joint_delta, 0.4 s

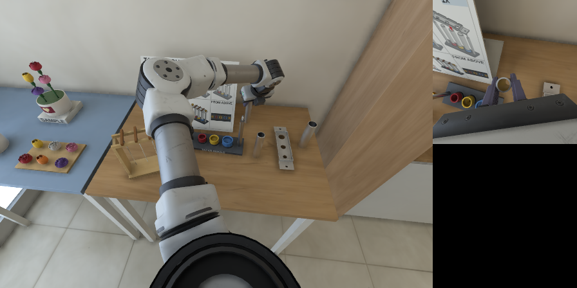R joints -29 105 111 84 103 65 -84, 916 -59 937, 47 18 -87, 38 -92 1, 24. Torso joints 671. Base. Head 6 50. Camera 247 8 1458, 64 7 -77, 10 -99 0

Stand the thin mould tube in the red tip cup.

R440537501566483573350495 B500500500
